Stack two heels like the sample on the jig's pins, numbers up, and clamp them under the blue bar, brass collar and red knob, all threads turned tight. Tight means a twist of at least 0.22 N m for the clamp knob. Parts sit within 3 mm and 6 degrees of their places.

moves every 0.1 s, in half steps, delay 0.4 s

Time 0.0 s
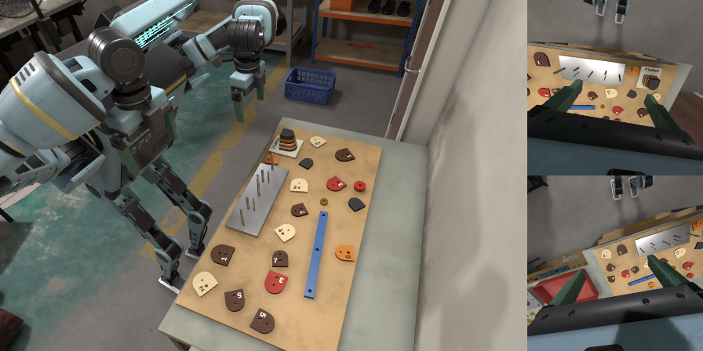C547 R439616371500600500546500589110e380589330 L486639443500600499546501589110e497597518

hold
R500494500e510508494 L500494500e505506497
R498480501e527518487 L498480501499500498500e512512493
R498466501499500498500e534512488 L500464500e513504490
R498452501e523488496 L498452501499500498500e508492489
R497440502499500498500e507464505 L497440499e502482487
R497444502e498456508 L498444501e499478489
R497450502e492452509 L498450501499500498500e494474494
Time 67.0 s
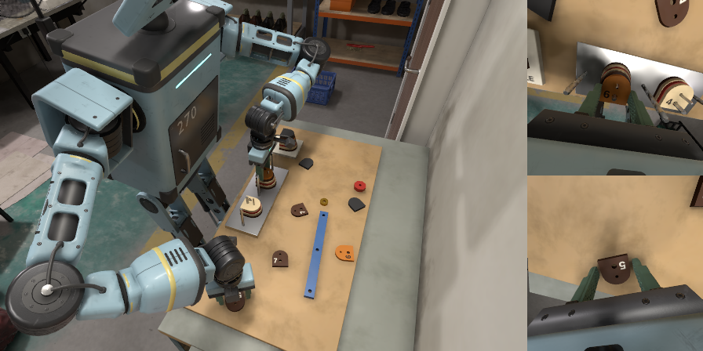C547 R472710332500600501598500522060e412620298 L494694430500600500463500407046e535626494

L500498500
R502492499 L500490500
R501478502 L500476500
R501452513499496498500 L502454499
R502426531500488500500 L504438495500498500500
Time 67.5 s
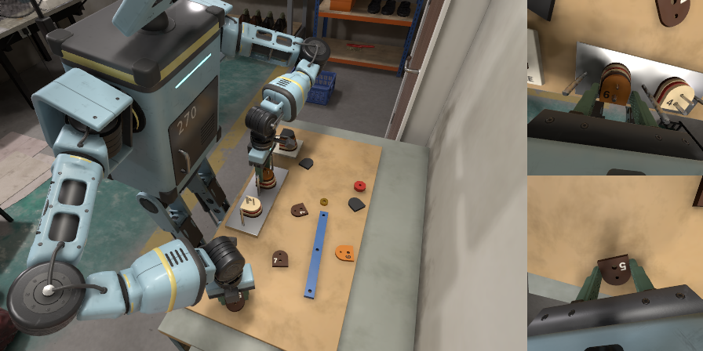C547 R472710332500600501598500522049e412621298 L494695430500600501463500407055e535627494

R507410565500474500500e524474498 L520446482500488500500
R511408597500460500500 L538466462500474500500
R513422617499452503500 L562492440500456500500e500488472
R514440623499450503500 L580512423500444500500
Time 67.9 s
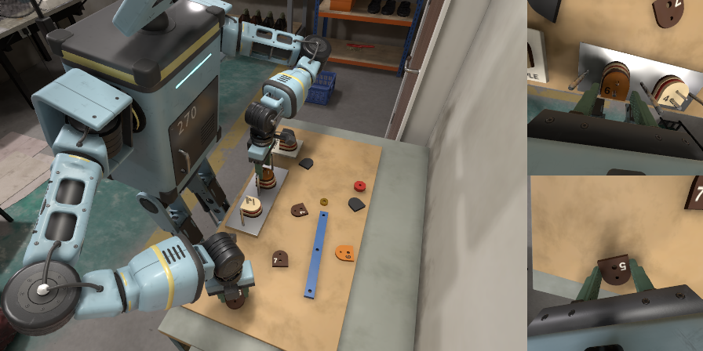C547 R473705333501600500597499523049e411619297 L494689430500600500463500407055e536624494

R514466623500450500500 L588540416500440500500
R515486625500450500500e628512547 L585562418500440500500
R516496626501450502500e629512563 L568574434499452498500
R515498625501450502500e624514577 L550572451499466498500
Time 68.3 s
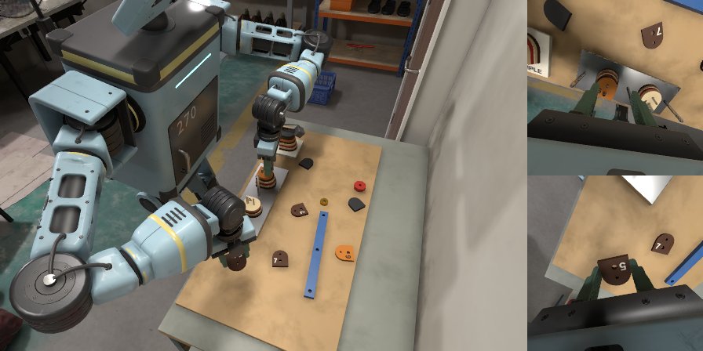C547 R474688349501600500590499544049e422615298 L500681424500600500476500403055e537619490

R513502617502454499500e608514582 L526554474499482498500
R510506604502458499500 L508534491
R508518571502472499500
R504534536500486500500
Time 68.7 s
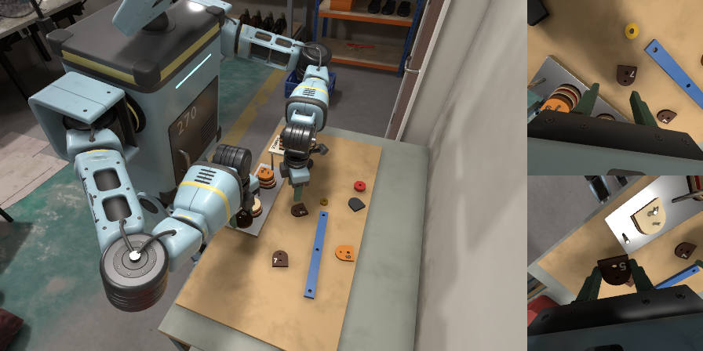C547 R478681379500600500564500577049e449617308 L520693405499600501523501403055e534625480

R501536511 L498502501
R500526500
R500512500
R500504500
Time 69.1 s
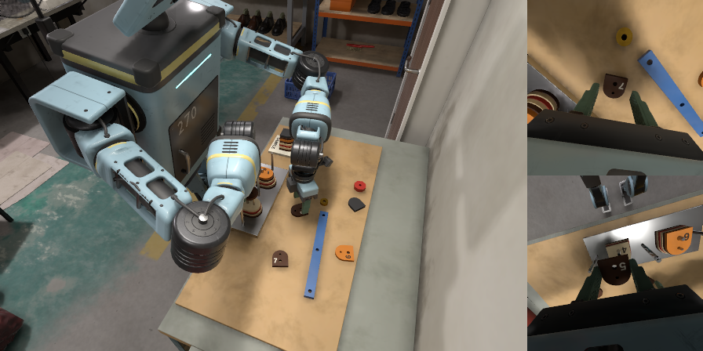C547 R481683400500600500538500592049e469620324 L523700402500600500531500405055e532629476

hold
hold
hold
R500502500
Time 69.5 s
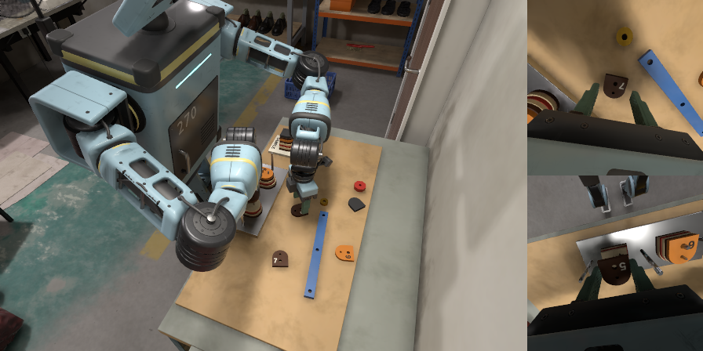C547 R481688401500600500537500593049e469624326 L523701402500600500531500405055e532629477

R500504500501500502500
R501506502
R501506502
R500506500
R500506500
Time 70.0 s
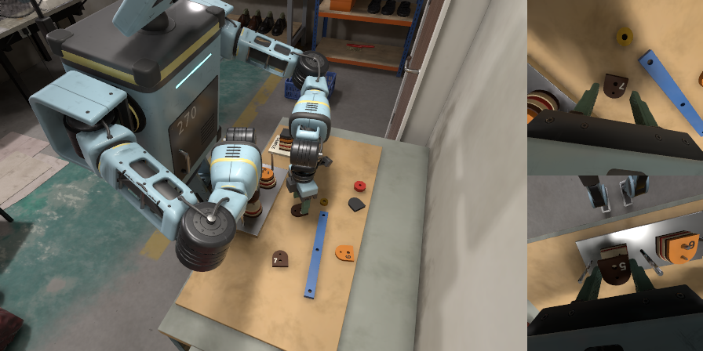C547 R481689402500600500537500593049e469624326 L523701402500600500530500405055e532629477

R500508500
R500508500
R500506500
R500506500
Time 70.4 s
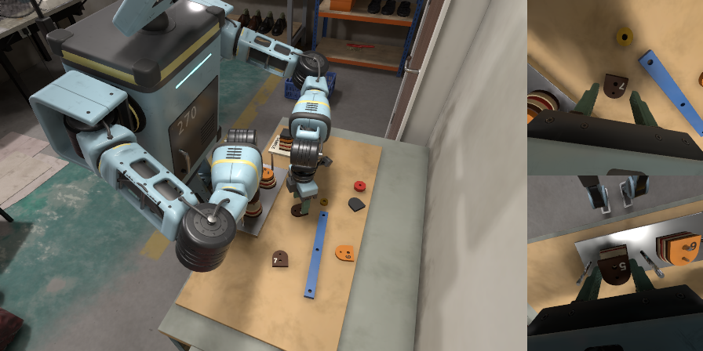C547 R481690402499600500537500593049e469625326 L523701402500600500530500405055e532629477

hold
R500502500
hold
hold
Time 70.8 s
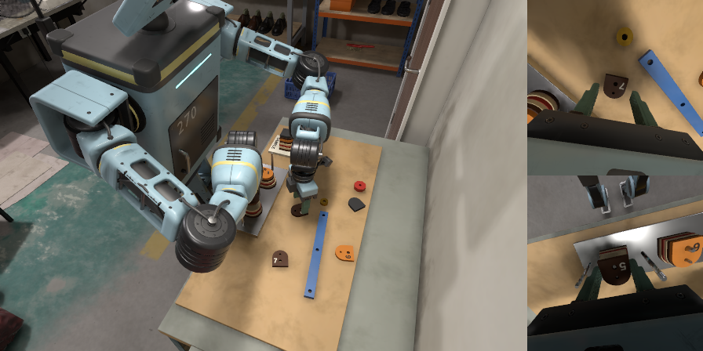C547 R481692402499600500537500593049e469626326 L523701402500600500530500405055e532629477

R500504500 L499506498500498500500
R500508500 L499514498
R500514500 L497524499
R500520500 L497530499
R500520500 L500530500
R500516500 L500526500
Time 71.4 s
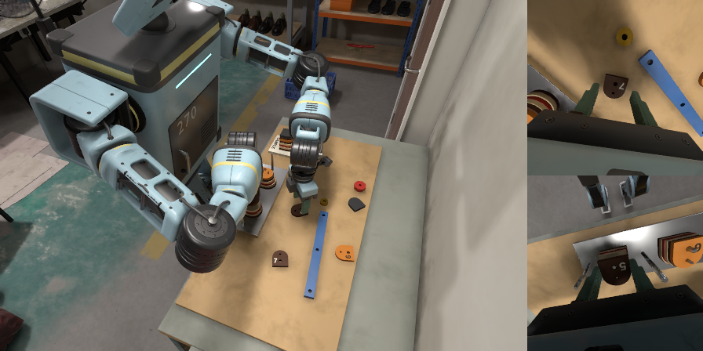C547 R481692402499600500537500593049e469626326 L523701402500600500531500405055e532630477

R502510499 L500516500
R502504499500500500513 L500506500500498500480
hold
R500502500
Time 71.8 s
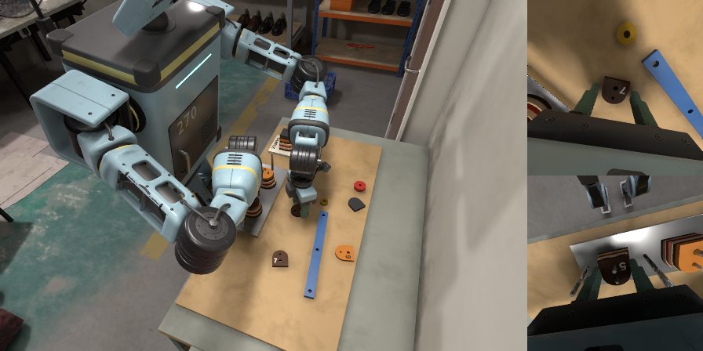C547 R481696402499600500537500593049e468628327 L523707402500600500531500405055e530633476

hold
R500498500
R500490500
R500476500 L500498500
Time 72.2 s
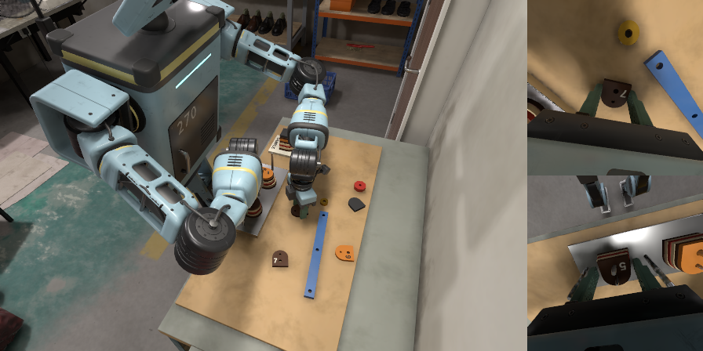C547 R481698402499600500537500593062e468629327 L523709402500600500532500405044e530634476

R499448498 L500494500
R501422490 L500486500
R507418459 L498474501500496500500
R516428427 L496462505500490500500
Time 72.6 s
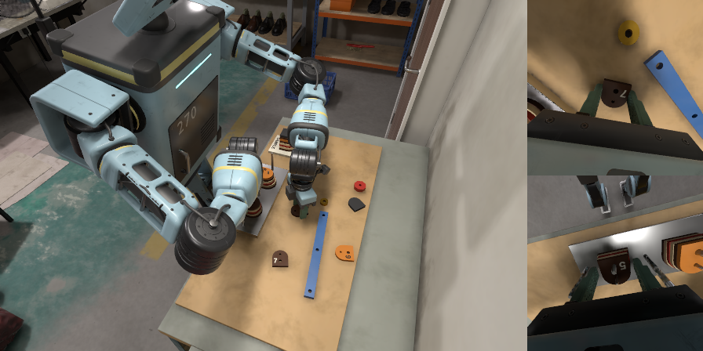C547 R481696402499600500537500593062e468629327 L523709402500600500532500405044e530634476

R529456396 L494452506500486500500
R542482380500502500500 L491444508500478500500
R553496383500510500500 L486440515500460500500e512472516
R562498398500522500500 L478442522500444500500e512476521
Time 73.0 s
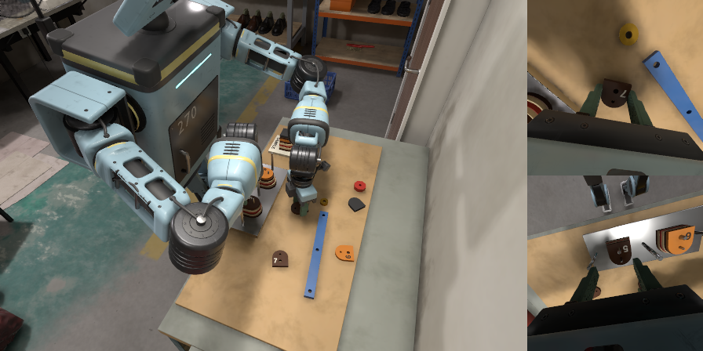C547 R482681396499600500537500593062e467620322 L523705402500600500534500406044e531633476

R574500419500550500500 L475452528501436502500e508486523
R584502432498578501500 L473464529501434502500e506496522
R592500451498592501500 L474476526500434500500e503502521
R599500467500598500500 L473488525500432500500e502508520
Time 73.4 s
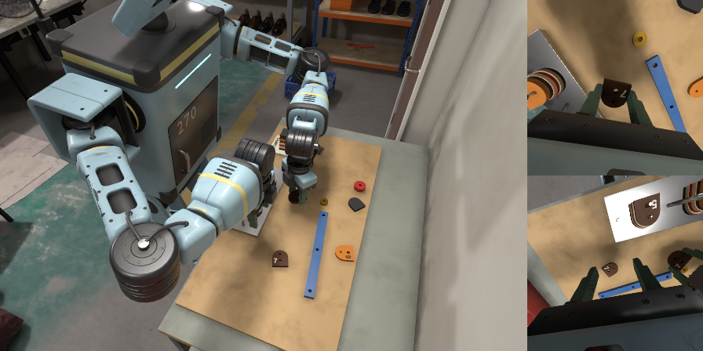C547 R492677372499600501542499591062e451613308 L520692405501600500555499417044e533628479

R610500484499602498500 L474494526501430502500
R619498500499604498500 L472498527501430502500
R625498519500602500500e586500575 L475500528500432500500
R624500533500598500500 L474500526500434500500
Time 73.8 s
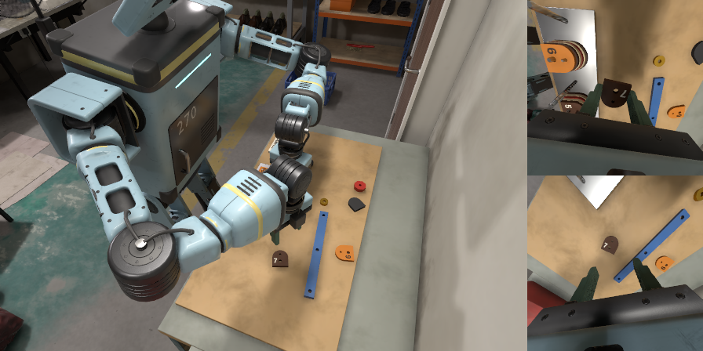C547 R510677358499600501584501554062e451613308 L514686411501600500588499453044e534626484

R604500533497598499500 L474500526500434500500
R575502531499600498500 L472500527500432500500
R540500519499602498500 L474500526500432500500
R514500508499602498500 L471500526501432502500
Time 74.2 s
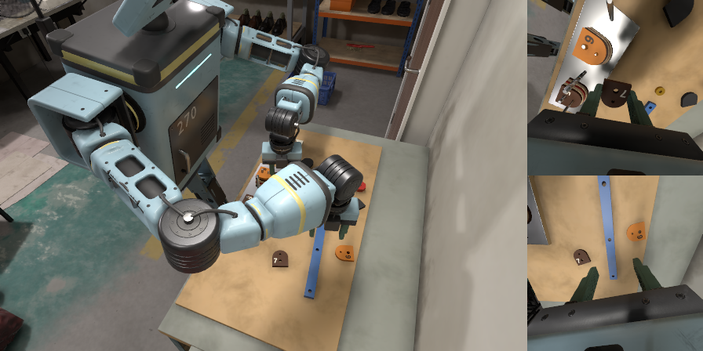C547 R533677358499600501599501489062e466614320 L509685416501600500600499496044e534629488

R503500501500602500500 L473500525501432502500e493518516
R501500502500602500500 L475500525500434500500e493518516
R501500502500602500500 L475500525500436500500e492520514
R499502503499602503500 L474500524500440500500
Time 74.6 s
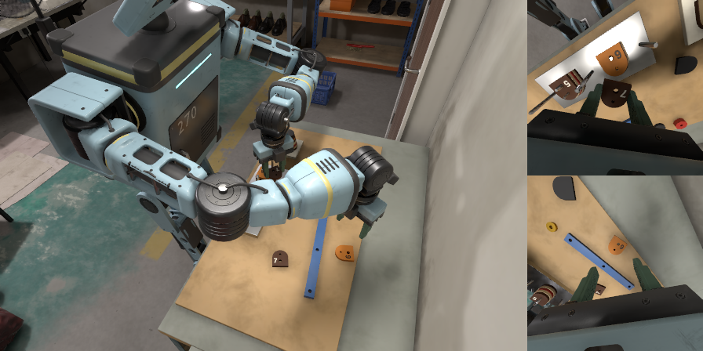C547 R549677363500600501558501418062e478614335 L502685422501600500587499550044e533634492

R500500500499602503500 L484500516500458500500
R500502500500604500500 L492504509500476500500
R499518498500602500500 L496508505500488500500
R499534498500602500500 L497510502500492500500
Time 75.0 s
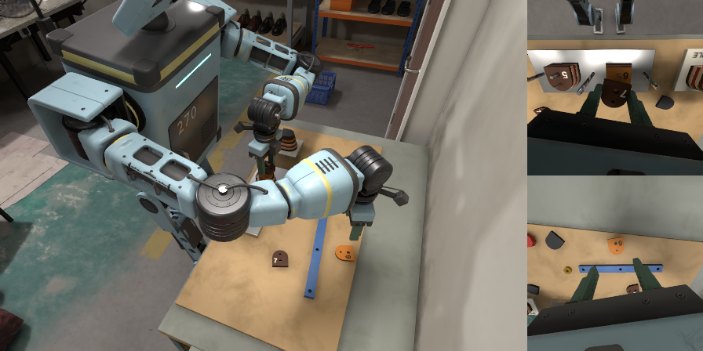C547 R550677363500600501486501401062e478615335 L496685428501600500553499585044e531639495

R500558500501602502500 L498512501
R501576502501600502500 L500512500
R500584500500584500500 L500510500
R501578502500562500500
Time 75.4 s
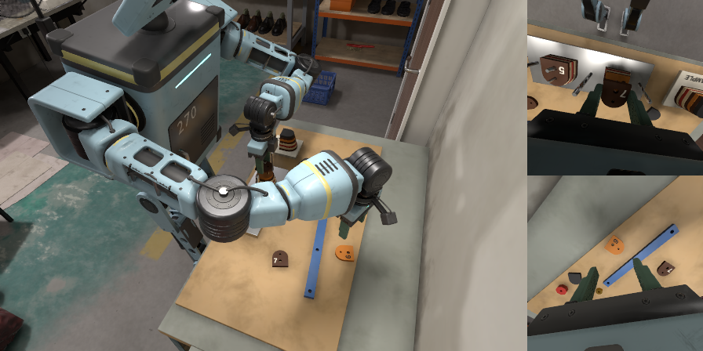C547 R550678363500600500427500431062e478616335 L494686430501600500538499592044e529642497

R500558500500536500500
R500532500
R502512499500502500500
hold
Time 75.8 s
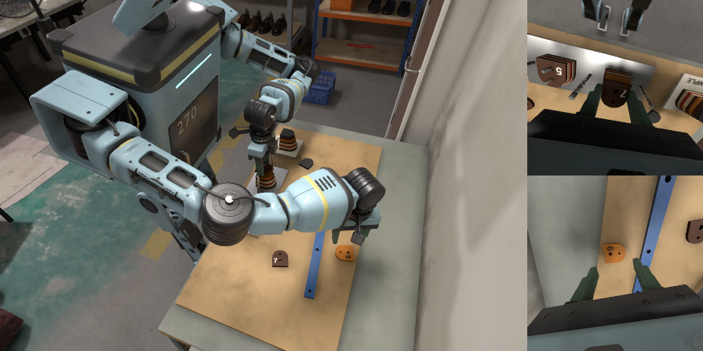C547 R550695363500600500400500501062e478625338 L494688430501600500536499593044e529643497

hold
hold
hold
L501504502
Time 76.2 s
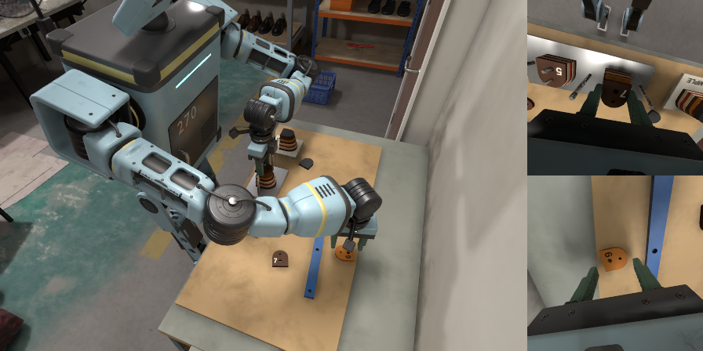C547 R550701364500600501401500512062e478629341 L494688430501600500536499593044e529643498

L502508503
L502508503
L500508500
L500508500
L500508500
L500508500
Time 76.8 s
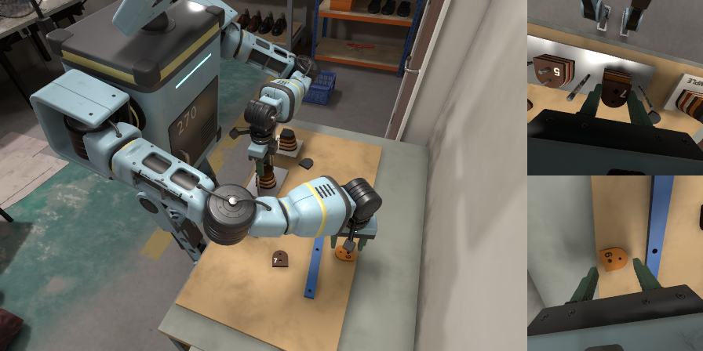C547 R550701363500600501401500512062e478629341 L494690430501600500537499593044e529643498

L500508500
L500508500
L500506500
hold
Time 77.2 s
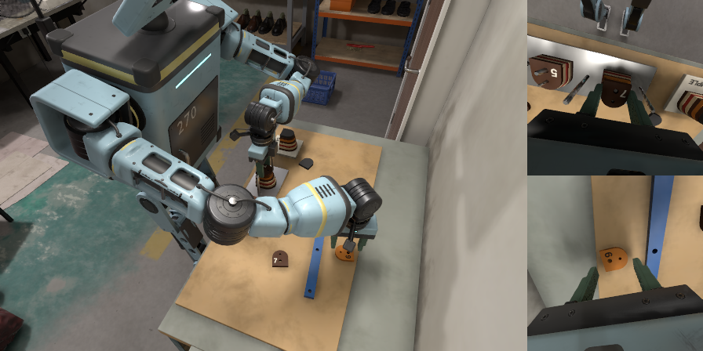C547 R550701363500600501401500512062e478629341 L494691430501600500537499593044e528644499

hold
R500506500
R499514498499500498500
R499526498
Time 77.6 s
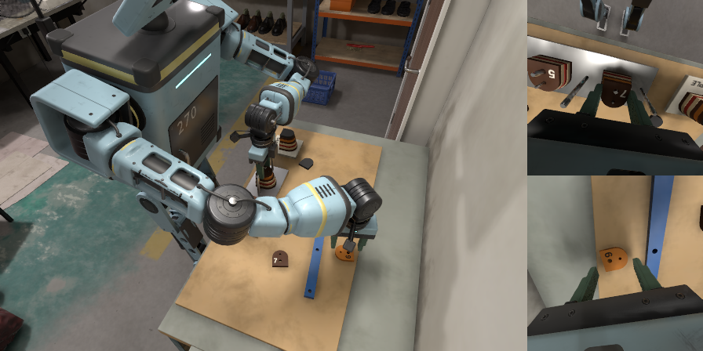C547 R550701363500600501401500512062e478629341 L494693430501600500536499593044e528645499

R499532498
R500532500498498501500
R500526500
R500516500
R499506498500500500480 L500500500501500502510
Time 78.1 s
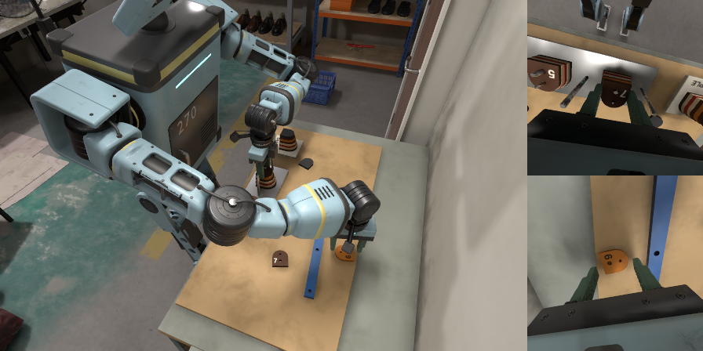C547 R550704363500600500401500512062e478630341 L494693430501600500537499593044e528645499

R500502500 L500500500501500502509
hold
hold
R500500500 L500498500
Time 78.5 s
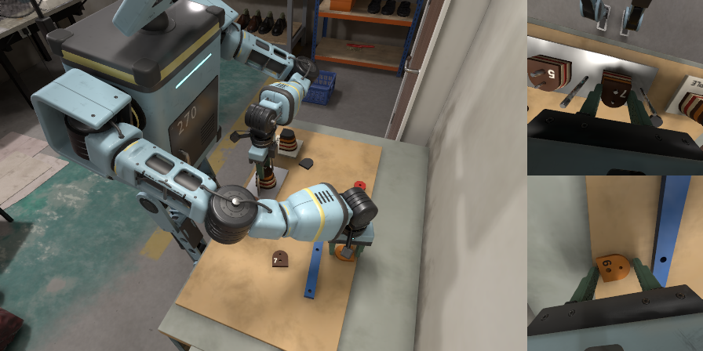C547 R549710363500600499401500511062e478633344 L495693430501600500537499593044e528645499

R500492500 L500488500
R498480501 L504478500
R493452504500492500500 L519470501499504498500
R483428510500478500500 L540468502500510500500
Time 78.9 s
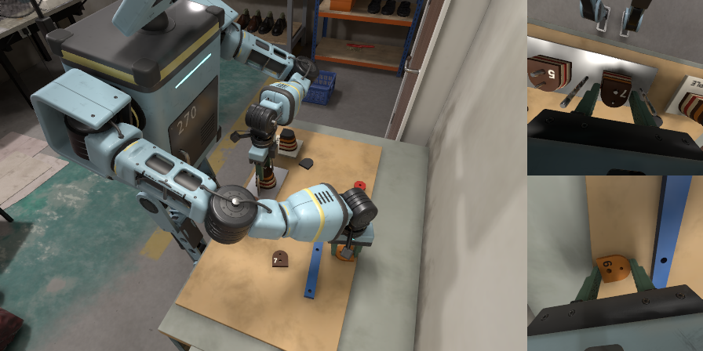C547 R549710363500600500401500511050e478633344 L494693430500600501537499593053e528645499

R462414522500452500500 L574480502500520500500
R441416533500428500500 L607494499500528500500
R427436541500412500500 L622500493502530499500
R423458543501406502500 L626502484500532500500e513464507
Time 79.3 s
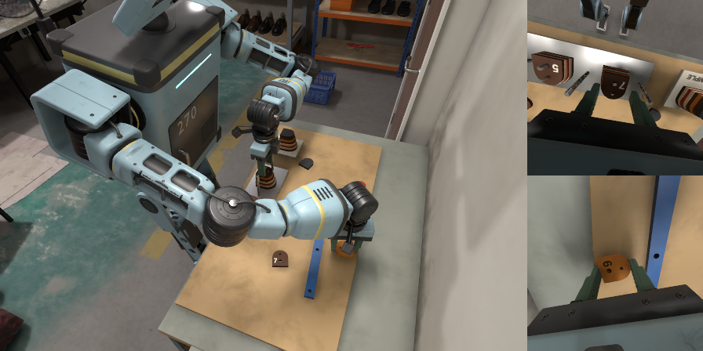C547 R548703364500600499400500506050e478631341 L497688430501600500539499592053e529643499

R422482544499404503500 L622502472500534500500e514468488
R423494543499404503500e485486477 L618502466500534500500e511474471
R422504544499404503500e486490480 L613502457500534500500
R425502542500406500500e487492485 L611504449499532498500
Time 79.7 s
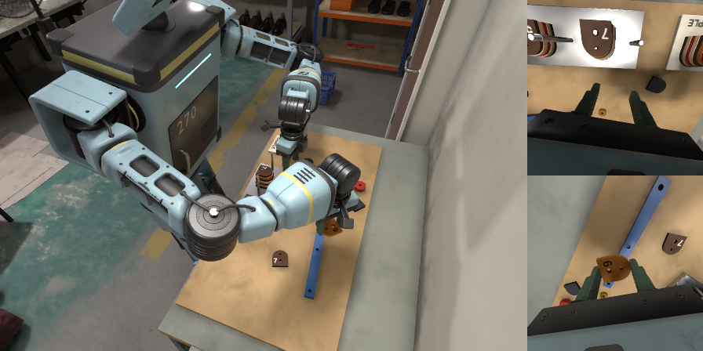C547 R538688370501600499408501461050e472622329 L517686430500600501554499584053e532635505

R427502541501412502500 L603516442499530498500
R434500537501418502500 L592528439499528498500
R434502537499418503500 L576546443500526500500
R432502538500416500500 L561558450501520497500
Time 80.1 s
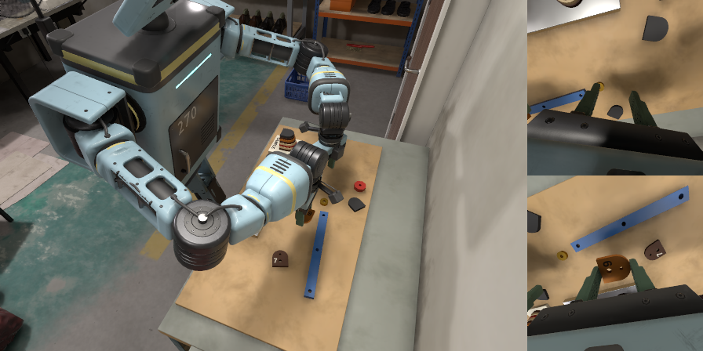C547 R519686381501600499464500407050e468620324 L546686422499600501575500566053e534629499

R429500540500414500500 L539558464501514497500
R423502543498408501500e512492509 L519542480
R428500543498410501500e517488514 L505522493
R435500539499418503500 L499510498
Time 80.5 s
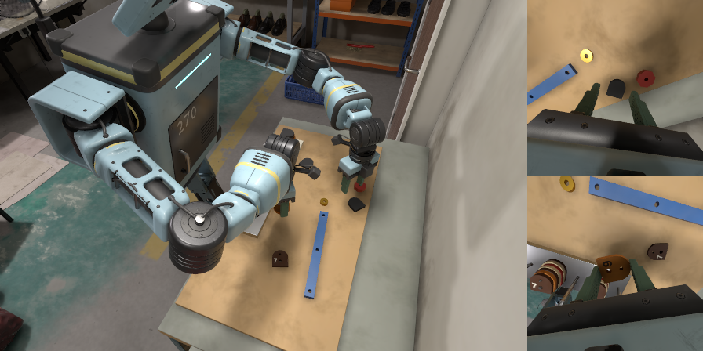C547 R504686389500600500527500404050e467619322 L565693410498600500586501551053e533629481

R448502529501436502500
R468506516501462502500
R488510507501484502500
R497516504 L500500500
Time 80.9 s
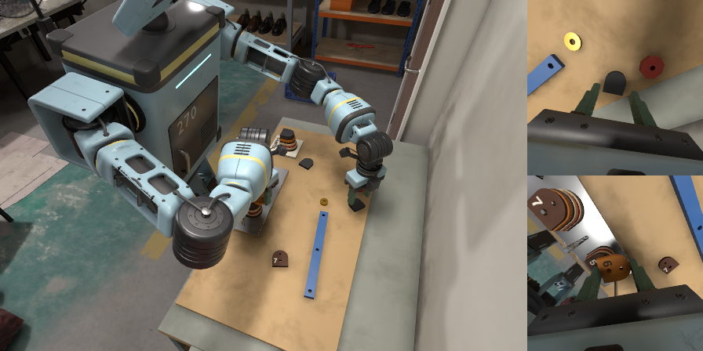C547 R488686398501600499581499441050e469618324 L569701407499600501588500547053e529631471

R500516500500500500500
R500510500
hold
hold
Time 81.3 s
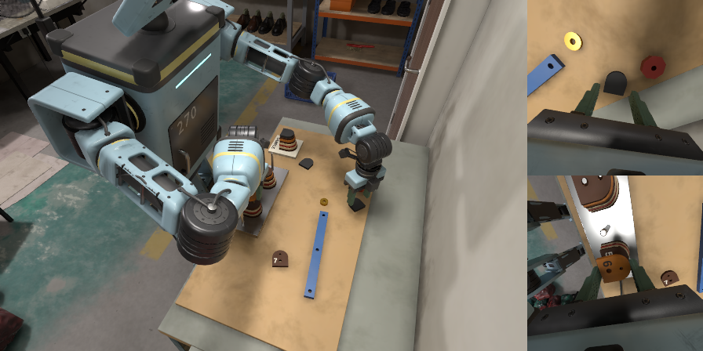C547 R482687401500600500593500463050e471618326 L568701406500600501588500547053e529632471

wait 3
R502502499
R502504499
R499506498
R500508500
R500508500
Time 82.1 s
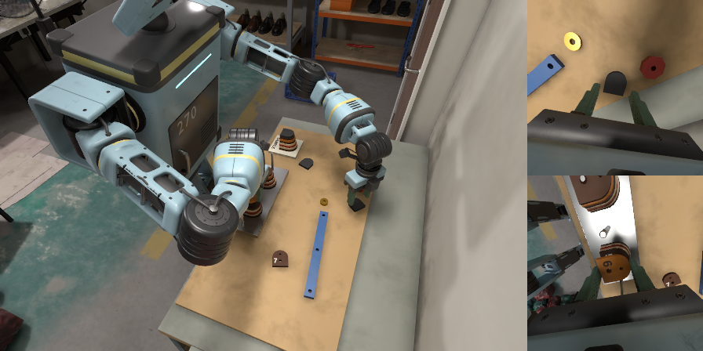C547 R482689401500600500593500463050e471619327 L568701406500600501588500547053e529632471

R500506500
R500506500
R500506500
hold
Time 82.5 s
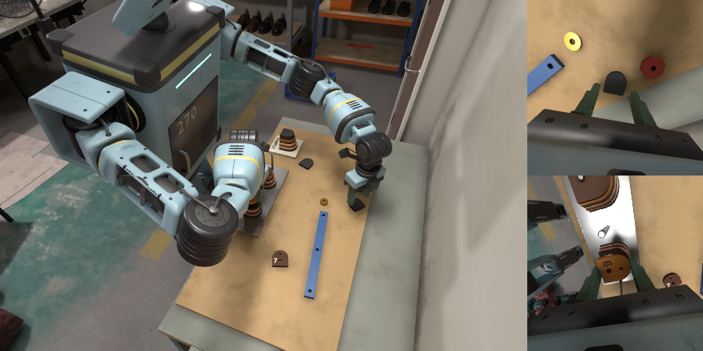C547 R482691401500600500593500463050e471620326 L568701406500600501588500547053e529632471

hold
hold
R500502500 L500506500
R500504500 L500512500
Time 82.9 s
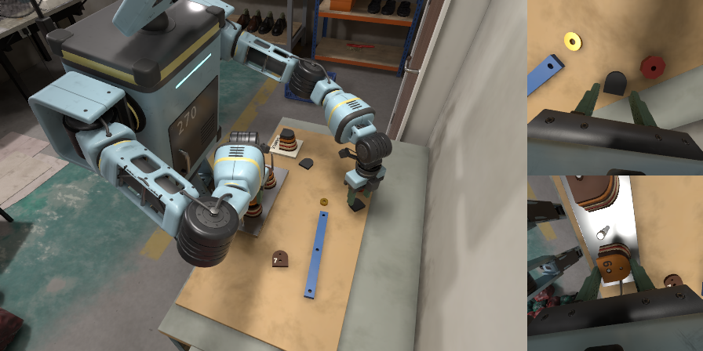C547 R482692401500600500593500463050e470621327 L568701406500600501588500547053e529632471

R500510500502500499500 L498522501498502501500
R500512500 L501530502497502499500
R500512500 L501532502
R500510500 L500524500
L500514500
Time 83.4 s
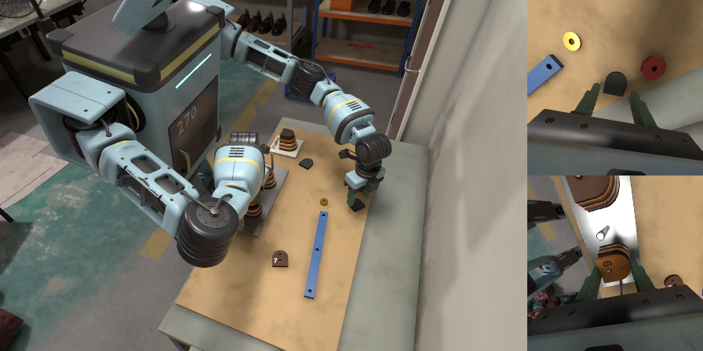C547 R482693401500600500593500463050e470621327 L568702406500600501588500547053e529632470

R500502500500498500510 L500506500500500500485
R500500500500498500509
hold
hold
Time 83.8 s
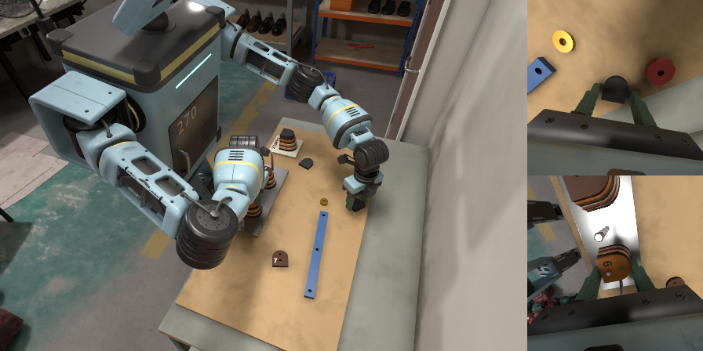C547 R482695401500600500593500463050e470623327 L568708407500600500589500546053e527635470

R500498500
R500492500 L500490500500500500496
R500480500 L497476502500502500500
R503458494500492500500 L487446505500512500500e520472532
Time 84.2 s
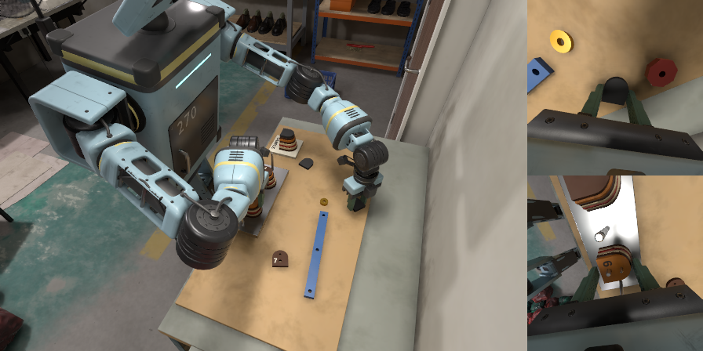C547 R482695401500600500593500464059e470623327 L568709407500600500589500546041e527635469

R507440484500480500500 L469422510500528500500
R515444469500460500500 L446416519500550500500
R519464457498442501500e479452471 L427426525501568502500
R528478448500430500500e476446470 L414442530501582502500
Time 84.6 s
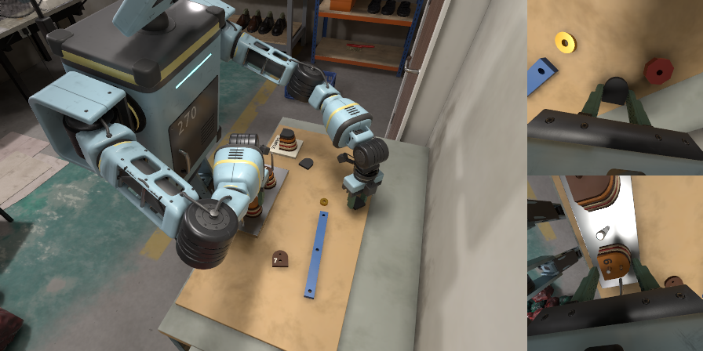C547 R482692401500600501593500464059e470622326 L568705407500600500590500545040e528635471

R533488440500420500500e471454468 L403462532501592502500
R533498436500414500500e466472469 L398486535501596502500
R533500436500414500500 L400492534501596502500
R534504435499414498500 L398500535503596501500
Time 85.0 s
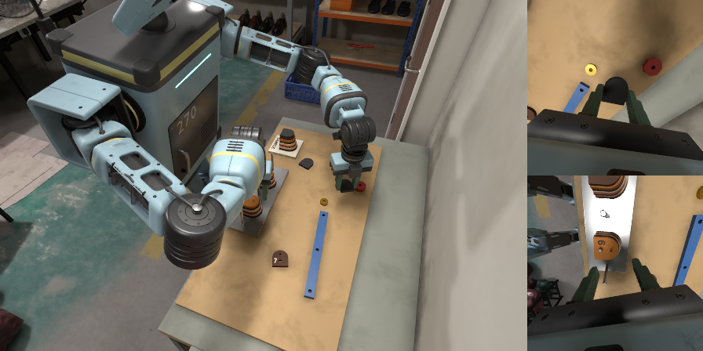C547 R486682394500600500600500497059e467612321 L555688411501600499600499505040e534628483

R534514435499412498500 L398502535501596502500
R536526434499410498500 L395500534501600502500e503492517
R534546435497410499500 L393500535500602500500e502490508
R534566437497414499500 L394500537500600500500e502494499
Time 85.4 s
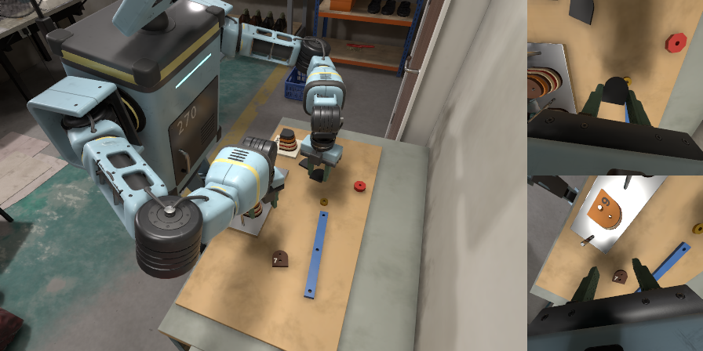C547 R493681380500600501583500556059e460605314 L534685418500600500580500440040e535625494

R525572451500432500500 L400500534501596502500e501496493
R518566467500454500500 L411500529501586502500
R509542483499476498500 L440502520500556500500
R503524496 L467508511500528500500
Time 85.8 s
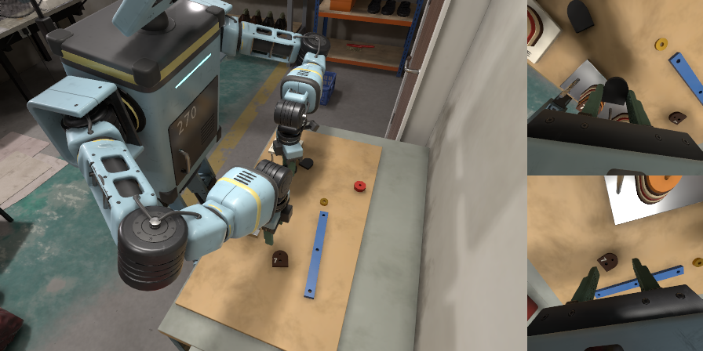C547 R501689366500600500531500595059e454606310 L511685425501600500517500402040e536624498

L488514502500512500500
R500502500 L496518500
R500500500500500500500 L500512500
L502504499
